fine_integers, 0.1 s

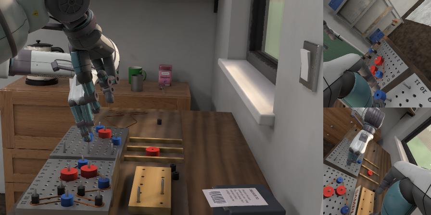R 650 -386 243, 21 -2 -98, 27 96 4, 32, tips 21 22 153, 21 95 155, 8 54 92. L 581 -155 90, 21 -4 -98, -2 100 -4, 10, tips 21 -36 153, 23 -77 155, 9 -56 78. Camera 770 -1279 463, 1 97 -25, 100 0 4
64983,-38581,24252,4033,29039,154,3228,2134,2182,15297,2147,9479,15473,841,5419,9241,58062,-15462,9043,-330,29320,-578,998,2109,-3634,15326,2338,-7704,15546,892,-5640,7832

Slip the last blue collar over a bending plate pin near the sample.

64979,-38589,24247,4033,29040,155,3207,2130,2184,15298,2114,9434,15469,840,5430,9263,58118,-15549,8743,-330,29319,-588,0,2248,-4520,15125,2440,-6861,15336,890,-5575,7886
